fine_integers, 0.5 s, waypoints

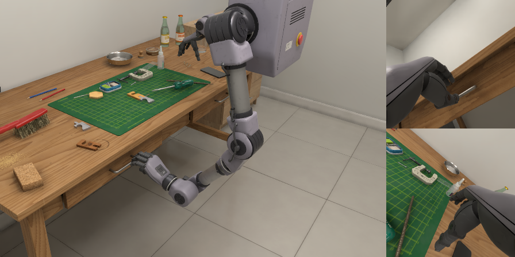R 592 -424 879, 0 0 -100, 100 0 0, 96, tips 15 -12 123, 26 105 124, 5 106 125, -16 106 122, -40 102 103. L 326 282 699, 93 0 -36, -36 0 -93, 30, tips 15 -24 124, 22 -69 125, 5 -69 125, -13 -69 122, -33 -70 109. Base. Camera -475 1181 1555, 46 -73 -50, -83 -56 5
59232,-42437,87920,22207,22212,3,9600,1500,-1205,12306,2592,10543,12444,500,10633,12532,-1610,10618,12174,-3972,10202,10318,32596,28189,69913,-14785,14700,-10146,3007,1514,-2427,12398,2247,-6920,12531,500,-6947,12513,-1278,-6948,12173,-3289,-7004,10921,0,0,0

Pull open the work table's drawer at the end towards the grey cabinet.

59232,-42434,87864,22213,22214,-3,9600,1499,-1201,12307,2591,10539,12445,500,10631,12533,-1610,10615,12175,-3972,10200,10320,38019,28611,67347,-14785,14704,-10147,3010,1522,-2401,12401,2243,-6831,12533,500,-6880,12550,-1296,-6844,12175,-3297,-6894,10921,-1,8,2
